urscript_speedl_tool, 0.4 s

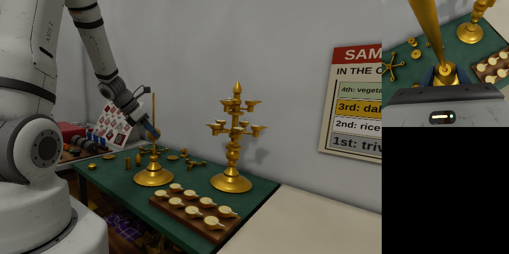R -137 182 770, 58 77 27, 42 0 -91, 51. Camera 369, 1 20 98, 100 -3 0

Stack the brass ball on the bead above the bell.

speedl(in_tool([-0.081, 0.000, 0.096, 0.00, 0.00, 0.00]), a=5)
rq_move(167)
